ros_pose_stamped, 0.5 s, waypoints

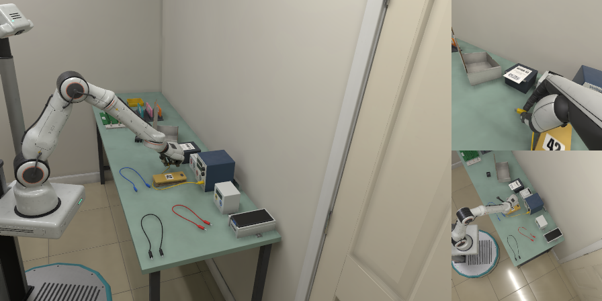R 515 441 51, -24 35 -90, 78 63 4, 0, tips 22 62 174, 22 87 176, 9 64 89, -15 61 79, -31 60 72. Base. Camera 762 -1201 962, 3 90 -44, 100 1 9
pose: {position: {x: 0.5147, y: 0.4414, z: 0.0507}, orientation: {x: -0.419, y: -0.881, z: -0.110, w: 0.189}}
gripper: {position: 0.0000}
thumb: {thumb_x: 0.0218, thumb_y: 0.0621, thumb_z: 0.1742}
index: {index_x: 0.0221, index_y: 0.0871, index_z: 0.1764}
middle: {middle_x: 0.0088, middle_y: 0.0640, middle_z: 0.0888}
ring: {ring_x: -0.0145, ring_y: 0.0607, ring_z: 0.0794}
little: {little_x: -0.0315, little_y: 0.0597, little_z: 0.0720}
base: {forward: 0.0000, left: 0.0000, turn_left: 0.000}

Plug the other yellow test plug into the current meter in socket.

pose: {position: {x: 0.5082, y: 0.4496, z: 0.0597}, orientation: {x: -0.463, y: -0.858, z: -0.118, w: 0.187}}
thumb: {thumb_x: 0.0242, thumb_y: 0.0727, thumb_z: 0.1700}
index: {index_x: 0.0238, index_y: 0.0747, index_z: 0.1725}
middle: {middle_x: 0.0087, middle_y: 0.0641, middle_z: 0.0890}
ring: {ring_x: -0.0139, ring_y: 0.0604, ring_z: 0.0800}
little: {little_x: -0.0309, little_y: 0.0597, little_z: 0.0718}
